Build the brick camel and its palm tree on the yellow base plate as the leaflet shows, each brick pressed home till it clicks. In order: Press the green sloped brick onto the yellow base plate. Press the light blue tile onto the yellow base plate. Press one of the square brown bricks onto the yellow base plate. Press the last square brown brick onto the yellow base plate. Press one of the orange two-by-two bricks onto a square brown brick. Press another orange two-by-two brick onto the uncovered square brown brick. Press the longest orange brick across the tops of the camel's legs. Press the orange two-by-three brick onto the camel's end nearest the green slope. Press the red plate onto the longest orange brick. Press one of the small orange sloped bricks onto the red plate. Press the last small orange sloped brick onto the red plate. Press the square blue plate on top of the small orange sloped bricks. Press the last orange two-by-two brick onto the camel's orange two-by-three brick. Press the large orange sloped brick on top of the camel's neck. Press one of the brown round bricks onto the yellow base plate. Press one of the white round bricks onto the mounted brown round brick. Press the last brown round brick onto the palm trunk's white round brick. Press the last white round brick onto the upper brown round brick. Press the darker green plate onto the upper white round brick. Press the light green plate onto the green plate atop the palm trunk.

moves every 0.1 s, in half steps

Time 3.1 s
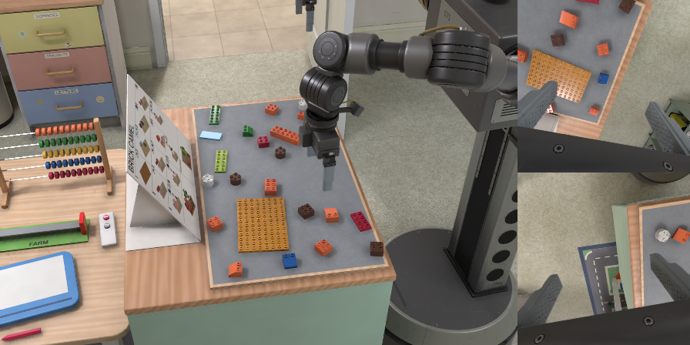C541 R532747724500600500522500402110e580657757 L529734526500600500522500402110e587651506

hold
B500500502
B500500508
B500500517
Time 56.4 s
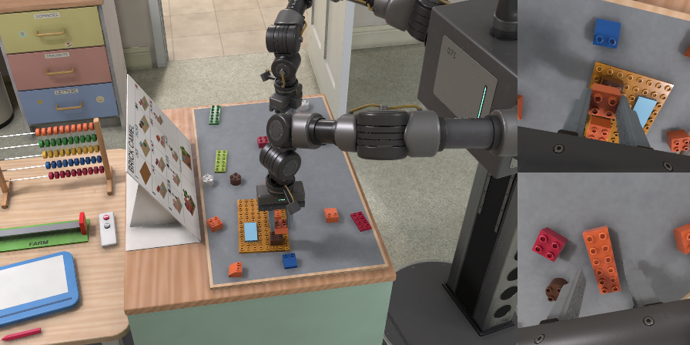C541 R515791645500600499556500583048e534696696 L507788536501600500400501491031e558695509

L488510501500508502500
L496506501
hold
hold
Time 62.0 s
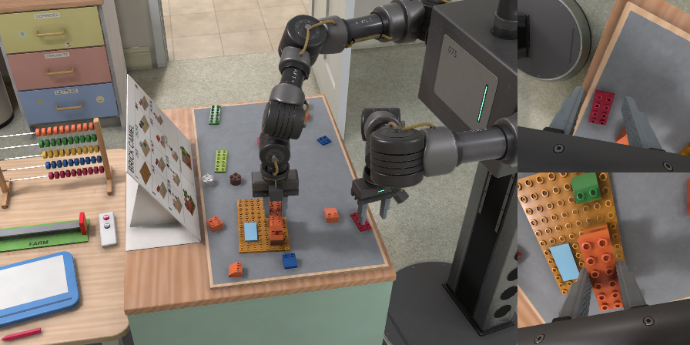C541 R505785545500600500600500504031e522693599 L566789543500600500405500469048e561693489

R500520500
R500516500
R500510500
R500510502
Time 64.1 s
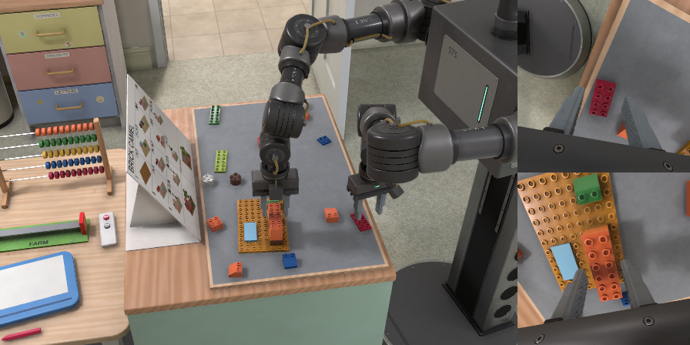C541 R505783546500600500600500505042e522693600 L563789549500600500405500469048e560693493

R494474596500506500506e468468598 L478516546
R491506626500508500500 L486514528
R492530631500508498500
R494542623500508498500
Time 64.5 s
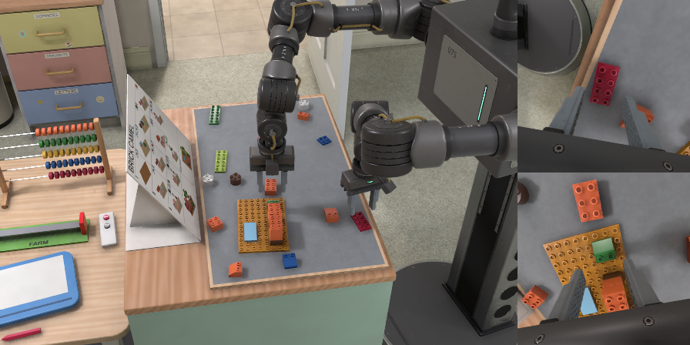C541 R503784569500600500600500500048e516690621 L561791554500600500405500469048e559696499

R497542606502508500500
R497536581502506500500
R497526556
R499514529
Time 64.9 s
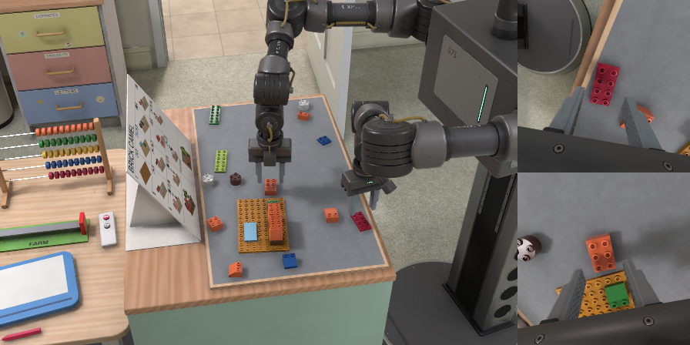C541 R502791584500600500600500496048e514695637 L561791554500600500405500469048e559696499

hold
hold
hold
hold
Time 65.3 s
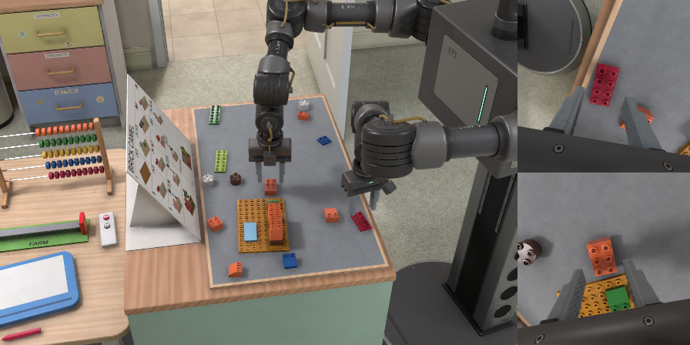C541 R502791585500600500600500496048e514695638 L561791554500600500405500469048e559696499

R500518500
R500534502
R500542502e499524494
R500536500e498518492
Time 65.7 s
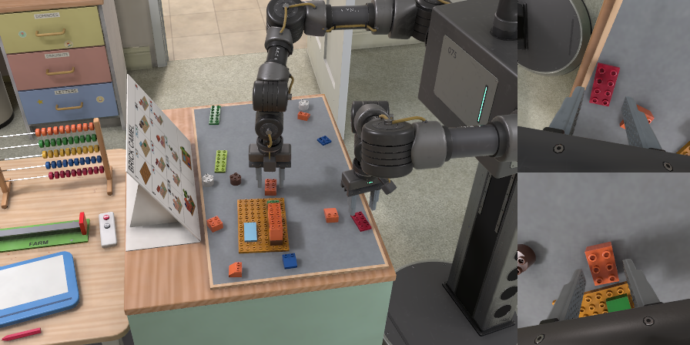C541 R502797585500600500600500496048e514699637 L561791554500600500405500469048e559696499

R500524498
R501512498500502500460
R502506500500502500460
R500502502500500500460
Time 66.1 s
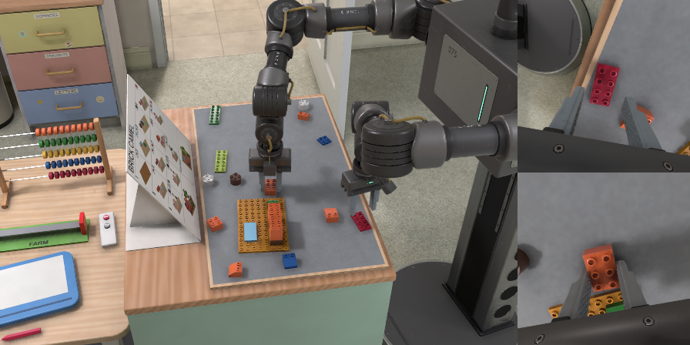C541 R502800585500600500600500496031e514701636 L561791554500600500405500469048e559696499

R500500500498500500469
R500496500
R502478500500500500500
R501454494
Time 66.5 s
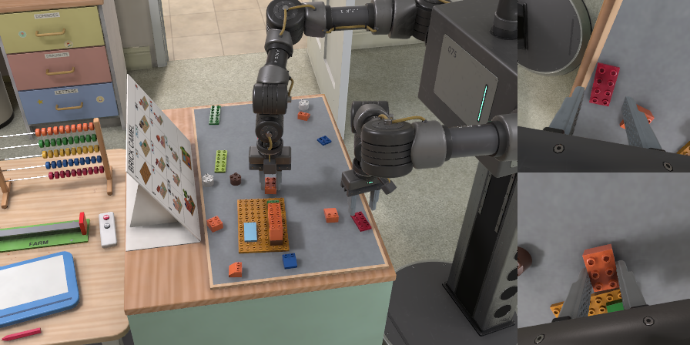C541 R502797585500600500600500496031e514700637 L561791554500600500405500469048e559696499

R503430468500498500500
R504420439500494500500
R507422408500492500500
R507436393502492500500e515460400
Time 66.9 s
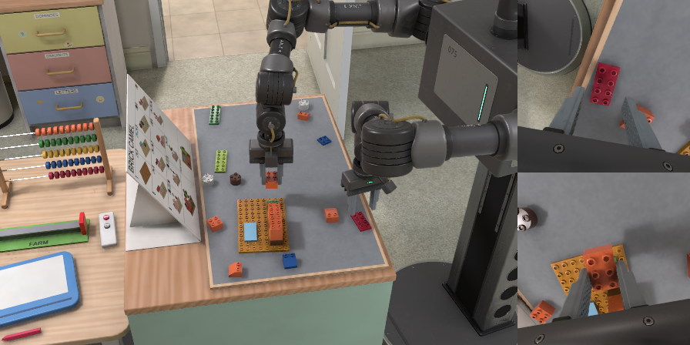C541 R503783572500600500600500499031e514691630 L561791554500600500405500469048e559696499

R507456391500492500500e520468396
R505474402500492500500e522484404
R504492431
R502506458500496500500
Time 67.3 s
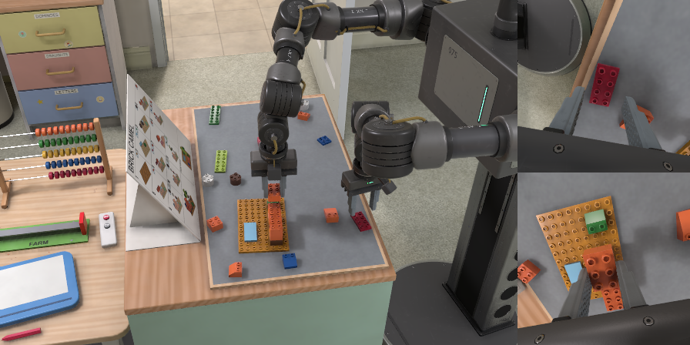C541 R504778555500600500600500504031e518687611 L561791553500600500405500469048e559696499

R502510481
R500508490
hold
hold
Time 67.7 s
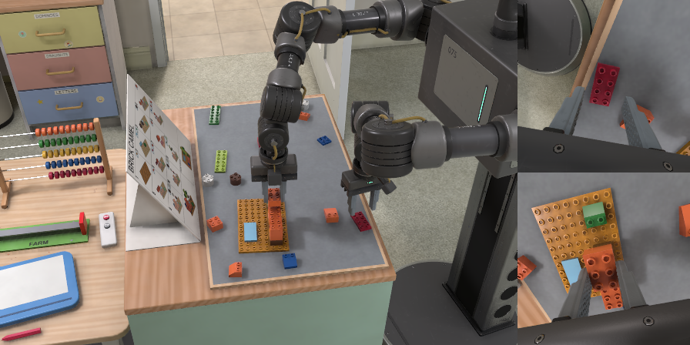C541 R504780553500600500600500505031e519689608 L561791554500600500405500469048e559696499

hold
R500504500
R500510498498502500500
R500514498
R500512498
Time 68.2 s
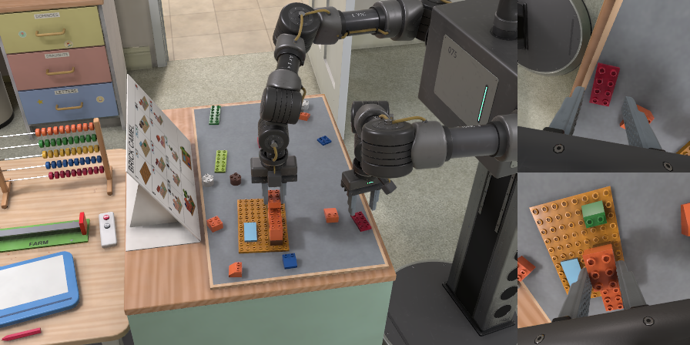C541 R504781553500600500600500504031e519690608 L561791554500600500405500469048e559696499

R500512500
R502512500
R502510500
R500510500
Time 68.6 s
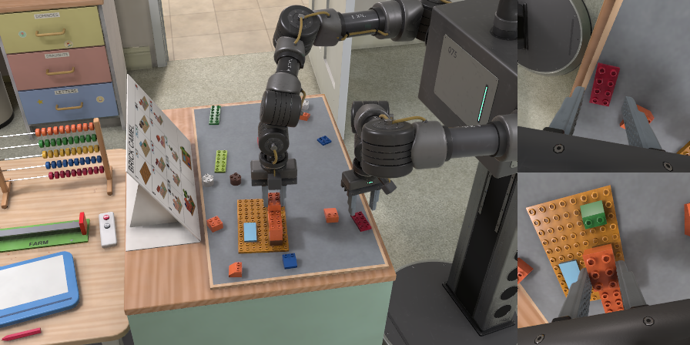C541 R504783553500600500600500504031e519691608 L561791554500600500405500469048e559696499

R500512500
R500512500
R500510500
hold
hold
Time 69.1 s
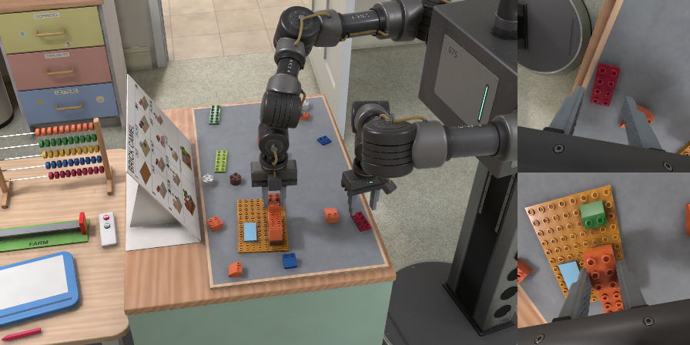C541 R504784553500600500600500504031e519692607 L561791554500600500405500469048e559696499

R500506500 L500520498
R500502500 L500540498
R500500500 L500550498
L500542500
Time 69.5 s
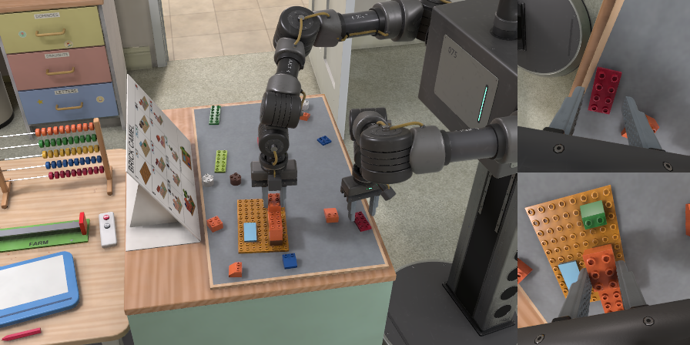C541 R504784553500600500600500504031e519692608 L561797553500600500405500469048e559701499

R500498500 L500528500
R500498500500500500511 L502514501500500502460
L500504500500500502460
L500500500500500500460
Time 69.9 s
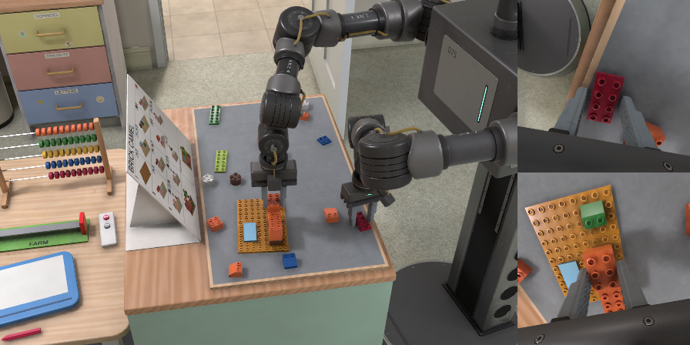C541 R504784553500600500600500504040e519692608 L561801554500600500405500469034e559704500

L500500500500500500466
R500496500 L500500500
R500476502
R502454508
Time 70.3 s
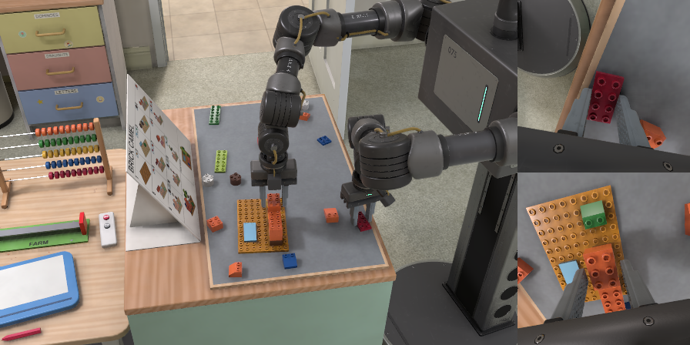C541 R504782553500600500600500504042e519691608 L561801554500600500405500469031e559704500

R510448541500504500500e492456545
R517458580500510500506e487446581 L500496500
R524476618500512500500e484456613 L500478500
R530492633500514500500e486476629 L492456500500502500500e500458498
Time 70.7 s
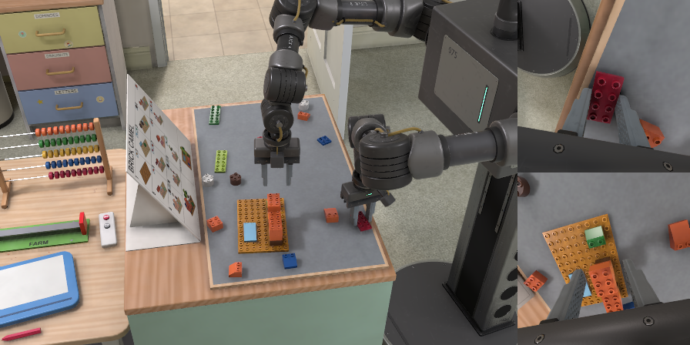C541 R507774566499600500600501499048e517682622 L561800553500600500405500469031e559703500

R532504640501514498500 L466438494500506500500
R531504637501514498500 L435430487500510500500
R531508639501514498500 L408434477500512498500
R531512639500516500500 L393442472500514500500
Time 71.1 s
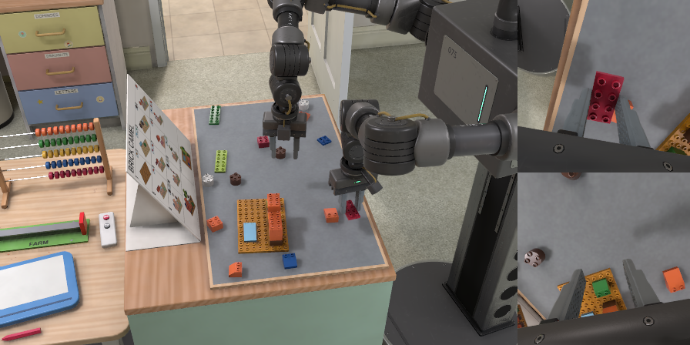C541 R513775593500600500599500489048e516682649 L550787551500600500403500474031e559692497

R531514639500516500500e527508638 L382452473500516500500
R531514637500514500500e537506629 L380458473500516500500
R531514637502514500500 L380466473500516502500
R531516637502514500500 L382472471500518502500e497478546
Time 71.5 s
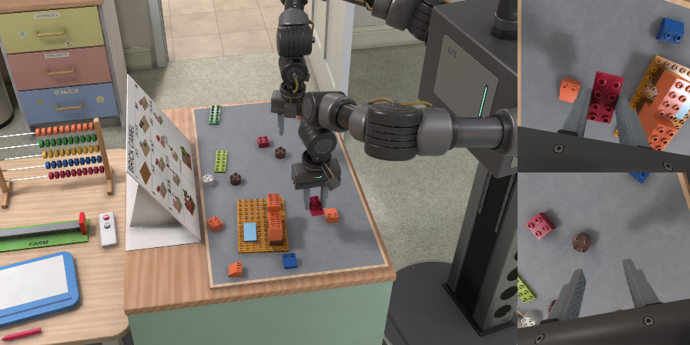C541 R519777620499600500598501479048e523684676 L526778545501600500401501485031e560685500

R530520635501514498500 L391480475499516502500
R531522637500514498500 L404488478499514502500
R531526637500514500500 L433500485499510502500
R530528633500514500500 L458508489
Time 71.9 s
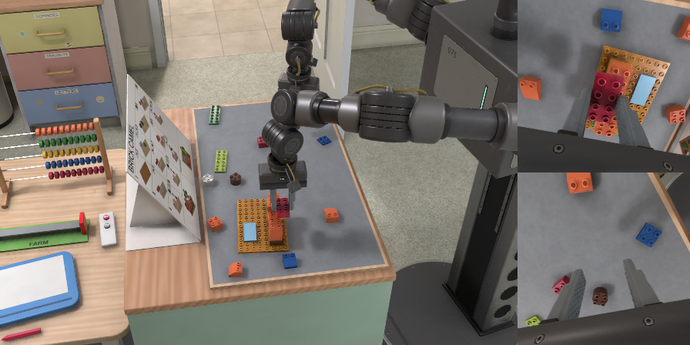C541 R524782647500600499595500470048e539690702 L508776541500600500400500494031e559685511

R527532621502512500500 L480508493
R523534604502512500500 L491506496500502500500
R517536572
R511532545502504501500
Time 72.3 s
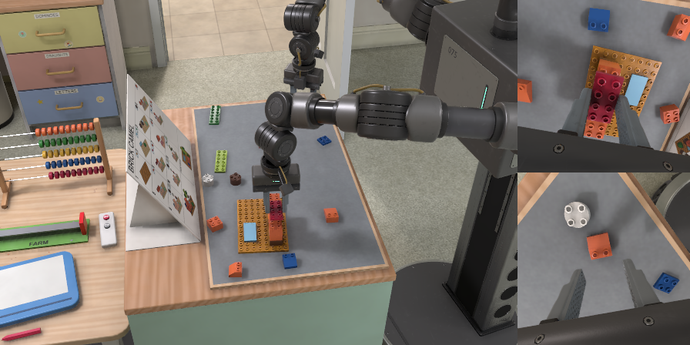C541 R529788668500600499593500463048e556698717 L505777540500600500400500496031e558687514

R505522519
R501508506500502500500 L500500498
hold
hold
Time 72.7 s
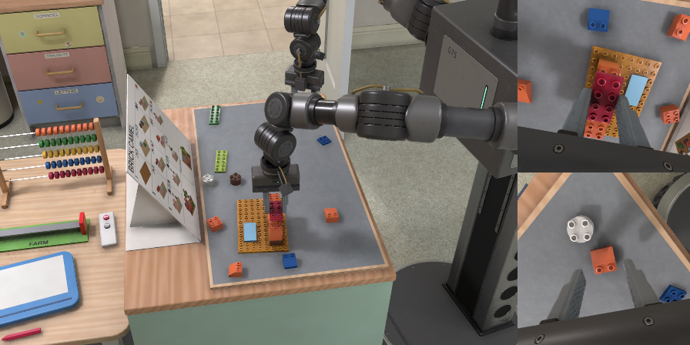C541 R530791671500600500592500462048e558699718 L505777540500600500400500496031e558687514

hold
L498522500
L498540500
L498538500
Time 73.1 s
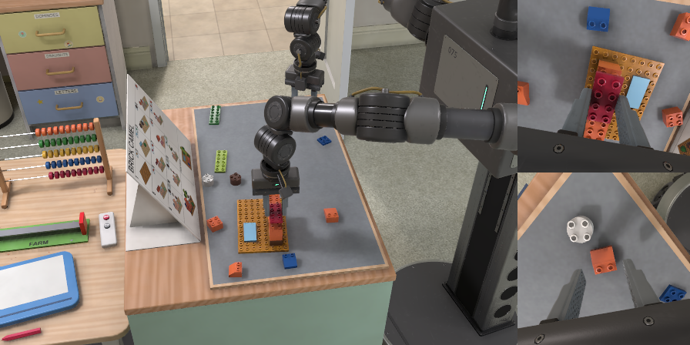C541 R530791671500600500592500462048e558699718 L505781540500600500400500496031e558690515

L498522500
L500512500
L502510500
L502510500
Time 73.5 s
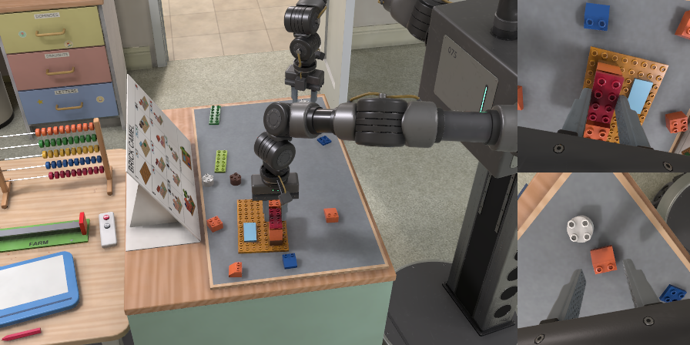C541 R530791671500600500592500462048e558699718 L504784540500600500400500496031e558692515

L500510498
L500510498
L500512498
hold
R498500499
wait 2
L500518498
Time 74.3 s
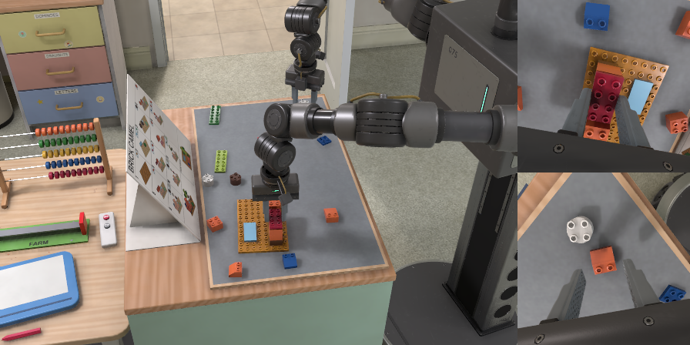C541 R530791671500600500592500462048e558699718 L504784540500600500400500496031e558693515

L500524498
hold
L500518498
hold
hold
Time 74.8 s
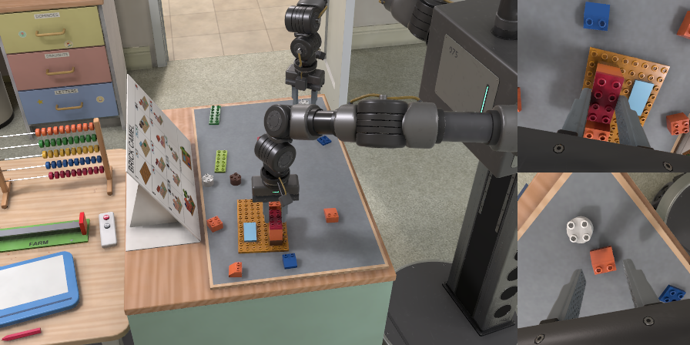C541 R530791671500600500592500462048e558699718 L504785540500600500400500496031e557694515

R498518499 L500510500
R498534499 L500504500
R500542500 L500500500
R500536500
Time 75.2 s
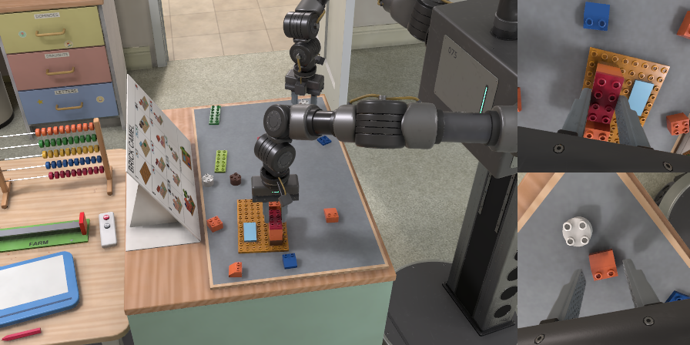C541 R529796670500600500592500462048e556700717 L504785540500600500400500496031e558693515

R502524500
R500512500500500502460 L502498500500500500511
R500504500500500502460
R500500500500500500460
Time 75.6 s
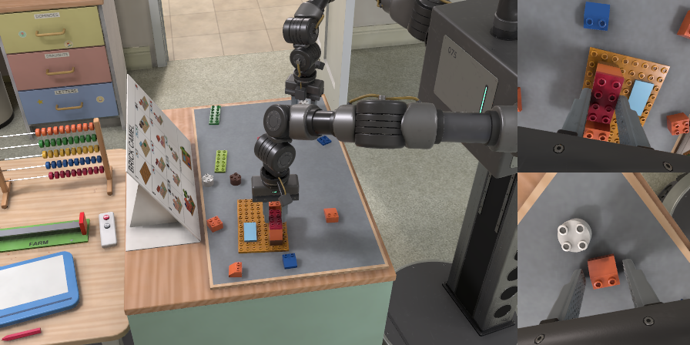C541 R530800671500600500592500462048e556701717 L504785540500600500400500496037e558693515

hold
hold
hold
R500500500500500500462
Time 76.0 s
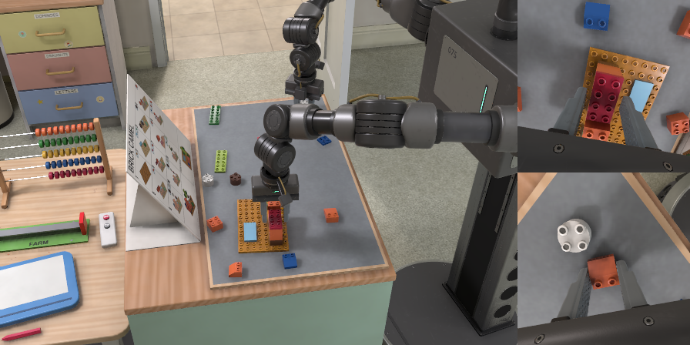C541 R530800671500600500592500462031e556701717 L504785540500600500400500496042e558693515

hold
R500496498 L502496500
R499476494 L503476497500502500500
R497454480500498500500 L510456489500506500500
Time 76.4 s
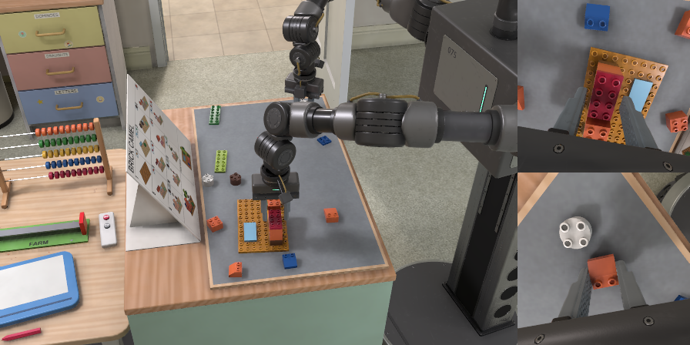C541 R529797670500600500592500462031e556701717 L505782540500600500400500497042e558692515

R490444443500494500500 L541460455500526500500
R481446402500490500500 L574478423500548500506e522440377
R473452371502488500500 L595500397502562500500e533446356
R472458359502486500500 L601512389502566500500
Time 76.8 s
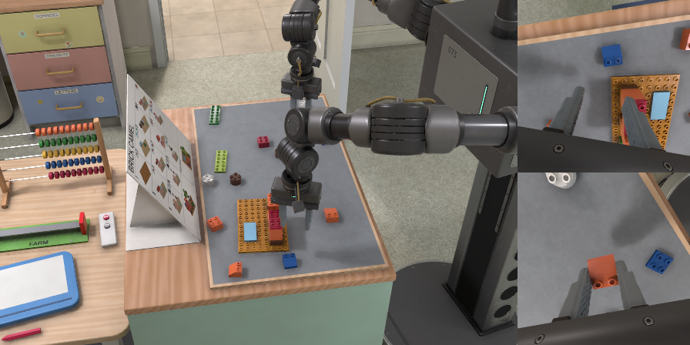C541 R525787651500600500595500468031e543695707 L519779525499600500404499528048e562681495

R473468361500486500500 L601520391502566500500
R473472361498486500500e411468369 L603524397500566498500
R473476361498486500500e422468364 L595528407500562498500
R470476359500486500500e434472364 L583532416500554498500e546516409
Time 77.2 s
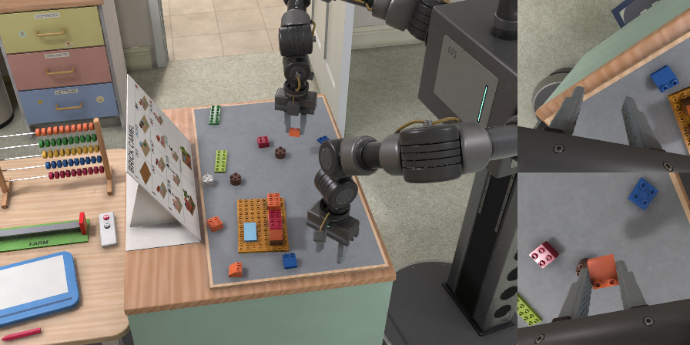C541 R520781623500600500597500477031e525689681 L538784506500600500425500566048e571677472

R472478357500488500500e447480365 L559534437500538500500e536528428
R472480357500488500500e459486362 L538532460500524500500
R470484359498486500500e471484363 L517520484500512500500
R471484363498486500500
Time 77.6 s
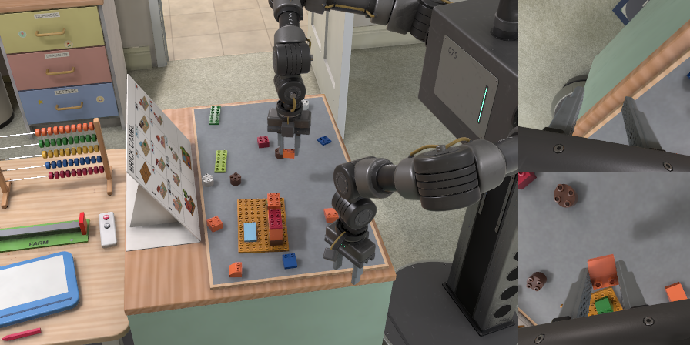C541 R514778595500600501599500486031e516685654 L545789499499600500436499577048e577682461

R471484361498486500500
R472486359498486500500 L502498500
R470488359499486502500 L501500498
R470490359499486502500
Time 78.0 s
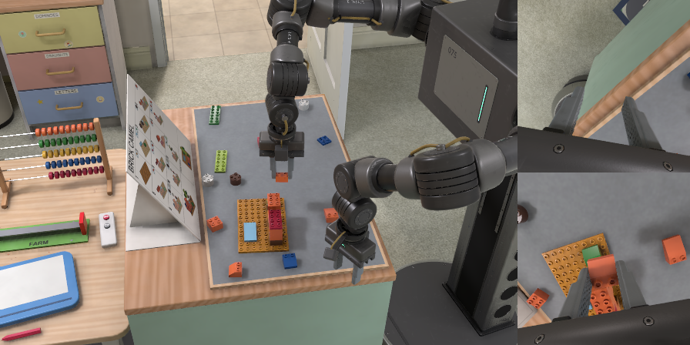C541 R509775567500600500600500496031e516684627 L545789499500600500436500577048e577682461

R473496371500488502500e528500368
R477500386500490500500e535502379
R482504418498492500500
R487508447499494502500
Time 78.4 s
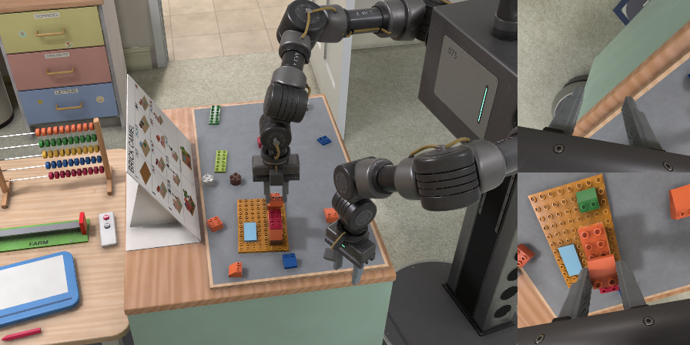C541 R505775546500600500600499502031e522685603 L545789498500600500436499577048e577682461

R492508475
R495504489
hold
R500500498
